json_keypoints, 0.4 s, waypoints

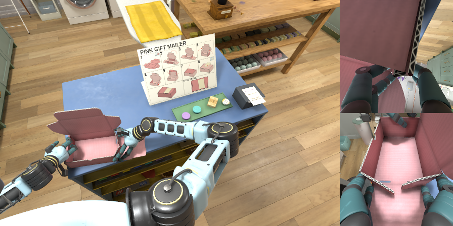R 423 -87 828, 6 75 -65, 100 -8 0, 112, tips 18 -68 130, 19 82 121, -19 64 132, -19 -60 134. L 479 121 863, 80 -17 -58, 3 97 -24, 5, tips 19 11 132, 19 -10 126, -19 -9 130, -19 44 132. Base. Camera 26 -212 1627, 53 -17 -83, -27 -96 2
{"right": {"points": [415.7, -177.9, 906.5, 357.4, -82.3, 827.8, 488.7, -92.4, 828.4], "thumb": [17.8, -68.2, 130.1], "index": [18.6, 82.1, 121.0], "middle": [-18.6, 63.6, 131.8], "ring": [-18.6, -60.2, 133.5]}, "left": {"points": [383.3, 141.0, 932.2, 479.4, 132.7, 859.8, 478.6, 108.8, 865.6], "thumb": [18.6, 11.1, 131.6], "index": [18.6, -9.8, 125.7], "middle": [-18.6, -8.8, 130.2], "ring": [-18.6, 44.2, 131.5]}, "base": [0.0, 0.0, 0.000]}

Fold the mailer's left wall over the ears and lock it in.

{"right": {"points": [415.0, -177.4, 900.7, 357.0, -81.4, 822.3, 488.3, -92.0, 822.9], "thumb": [18.1, -63.7, 131.8], "index": [18.6, 77.7, 123.1], "middle": [-18.6, 64.5, 131.6], "ring": [-18.6, -65.2, 131.9]}, "left": {"points": [384.5, 138.5, 932.0, 479.8, 127.3, 859.3, 479.2, 108.0, 864.3], "thumb": [18.7, -1.0, 126.6], "index": [18.6, 0.0, 120.0], "middle": [-18.6, 7.6, 121.6], "ring": [-18.6, 44.2, 131.4]}, "base": [0.0, -0.1, 0.000]}
